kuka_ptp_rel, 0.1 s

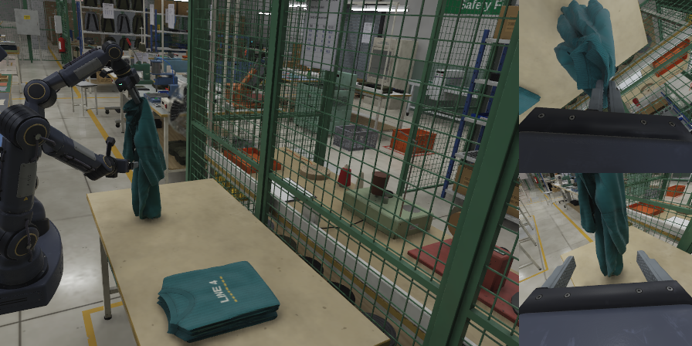R joints -41 17 -8 123 121 26 -147, 408 116 366, 44 86 -27, 89 -46 -1, 100. L joints 1 16 15 44 -36 96 140, 514 352 561, 43 14 -89, 51 78 37, 7. Torso joints 537. Base. Camera 230 -1379 904, 43 83 -35, 90 -43 8

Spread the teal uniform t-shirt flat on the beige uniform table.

R: PTP_REL {A1 0.87, A2 -0.79, A3 1.10, A4 -0.50, A5 -5.81, A6 -2.37, A7 5.46}
R: GRIP(97.0)
L: PTP_REL {A1 -0.40, A2 0.17, A3 0.02, A4 0.01, A5 -0.21, A6 0.03, A7 0.38}
L: GRIP(4.2)
